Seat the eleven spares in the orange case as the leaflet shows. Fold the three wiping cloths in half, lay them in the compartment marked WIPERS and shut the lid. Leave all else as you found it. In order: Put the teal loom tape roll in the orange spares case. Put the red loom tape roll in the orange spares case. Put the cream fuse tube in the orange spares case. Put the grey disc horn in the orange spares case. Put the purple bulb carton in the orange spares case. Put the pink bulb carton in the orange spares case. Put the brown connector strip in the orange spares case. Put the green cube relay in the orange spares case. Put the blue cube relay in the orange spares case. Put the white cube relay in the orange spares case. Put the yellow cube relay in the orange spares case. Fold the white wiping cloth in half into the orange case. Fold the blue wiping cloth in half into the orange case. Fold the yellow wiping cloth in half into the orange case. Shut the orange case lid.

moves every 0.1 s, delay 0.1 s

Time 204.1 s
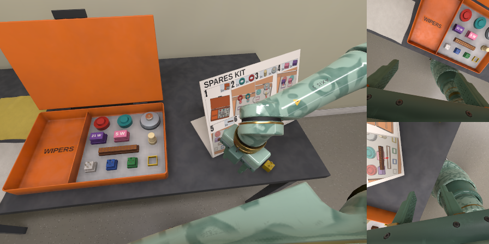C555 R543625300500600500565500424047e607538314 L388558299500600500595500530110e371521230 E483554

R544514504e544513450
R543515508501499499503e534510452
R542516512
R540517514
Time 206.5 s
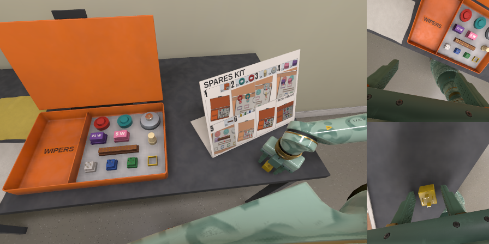C555 R581655309500600500570500428050e629548290 L388558299500600500595500530110e371521230 E483554

hold
R500499500500500499494
hold
R500500500500500500494
hold
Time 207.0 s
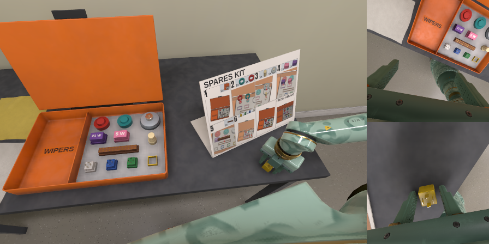C555 R581655309501600499569499428044e628548290 L388558299500600501595500530110e371521230 E483554

R500500499500500500494
hold
R500499500500500500494
hold
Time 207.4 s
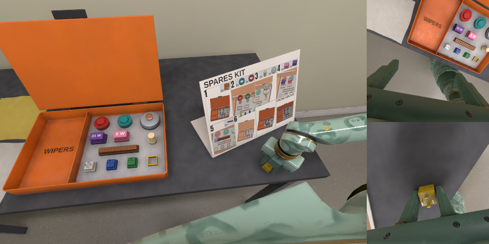C554 R581655309500600499569499428032e628548290 L388558299500600500595500530110e371521230 E483554

R500500500500500500494
hold
R500500499500500500494
hold
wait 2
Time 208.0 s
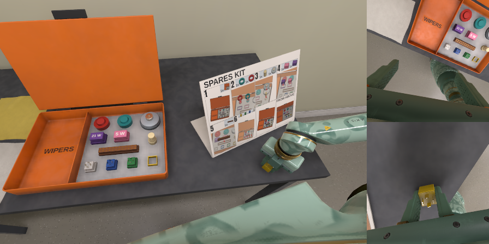C555 R581655309501600499569499428027e628548290 L388558299500600500595500530110e371521230 E483554

R501493499
R500487498
R500480497
R499474497
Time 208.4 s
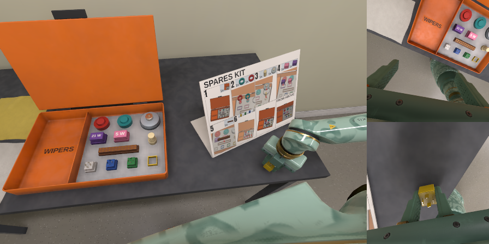C555 R581651308500600499570499428027e630547288 L388558299500600500595500530110e371521230 E483554

R493468496
R485466494500501500500
R476471492500505500500
R468478492500508500500
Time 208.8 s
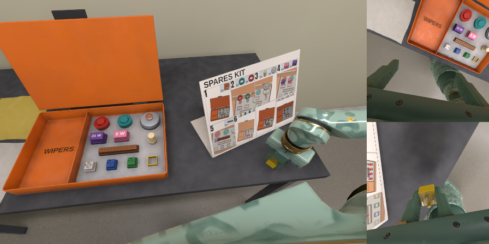C554 R577637306500600500568500427027e633544282 L388558299500600501595500530110e371521230 E483554

R462484493500508500500
R460488493500507501500
R460490493500508501500
R460491495500508500500
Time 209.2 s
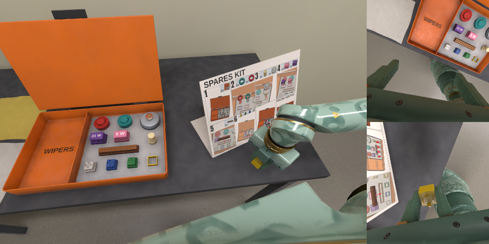C555 R561631303500600500559500419027e627546292 L388559299500600500595500530110e371521230 E483554

R459493497499508500500
R459494498499508501500
R459494500500508501500
R459495502500507500500
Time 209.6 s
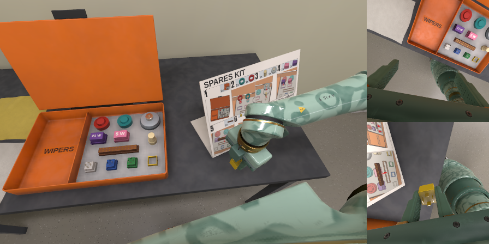C555 R542628302500600499548499412027e613550309 L388558299500600500595500530110e371521230 E483554

R459496504500507500500
R459497505500508501500
R459499506500508501500
R460499507501507501500
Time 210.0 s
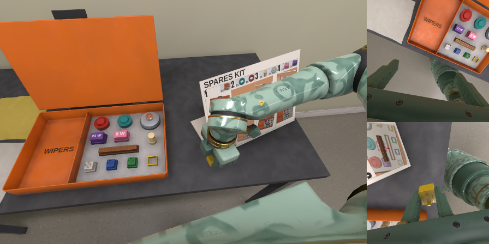C555 R524626303500600499537499407027e595554320 L388558299500600500595500530110e371521230 E483554

R460499508501507501500
R460499508500507500500
R460499508500507500500
R460499508500508501500
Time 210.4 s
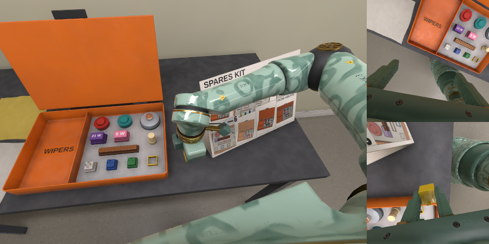C555 R506626307501600499527499404027e577557325 L388558299500600500595500530110e371521230 E483554

R460500508500508501500
R460502508501507501500
R461507508501506501500
R464513508501505501500
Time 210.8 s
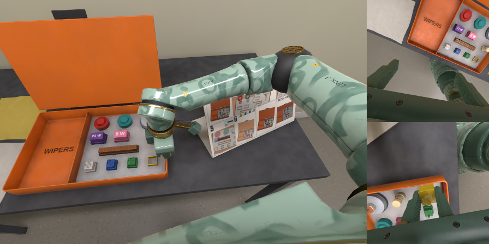C555 R488627310500600499515499401027e560560326 L388558299500600500595500530110e371521230 E483554

R470522507501503501500
R477530506
R487531504
R495528502
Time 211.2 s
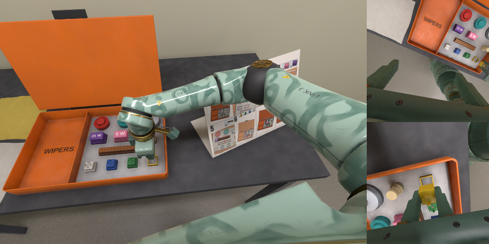C555 R475638313500600499511499401027e546565323 L388559299500600500595500530110e371521230 E483554

R500522501
R501515500500500500500
R501508500
hold
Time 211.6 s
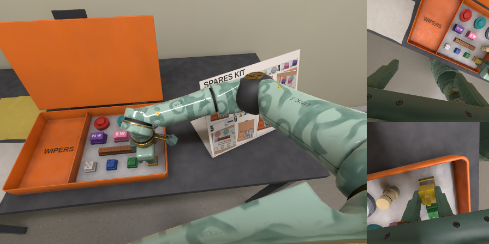C555 R475646313500600499511499401027e544571320 L388558299500600501595500530110e371521230 E483554

hold
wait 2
R500501500
R501502499
R501503499
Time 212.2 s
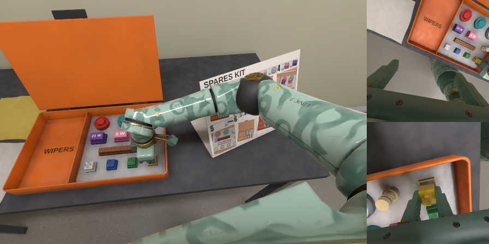C555 R475647314500600499511500401027e544571320 L388559299500600500595500530110e371521230 E483554

R501504500
R501504500
R501504499
R500504499
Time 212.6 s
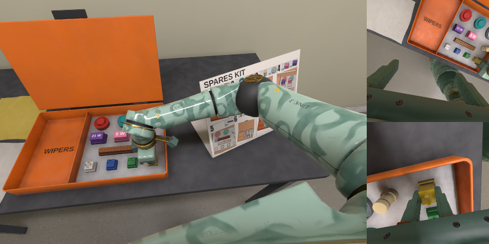C555 R475649313500600499511499401027e544572319 L388559299500600500595500530110e371521230 E483554

R500504500
R500503500
R500503500
R500504500
